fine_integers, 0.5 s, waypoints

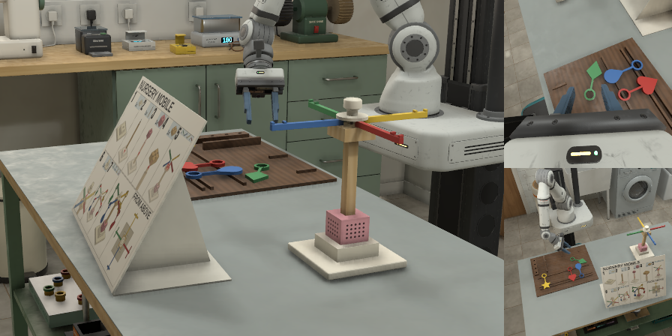R 418 -89 926, 25 59 -76, 92 -39 1, 50. Base. Camera 1359 1547 1338, -47 -84 -27, -87 49 1
41789,-8890,92622,-21999,-14636,-8104,5003,0,0,0

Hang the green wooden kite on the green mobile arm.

41895,-8605,85023,-21999,-14629,-8107,5003,17,0,0
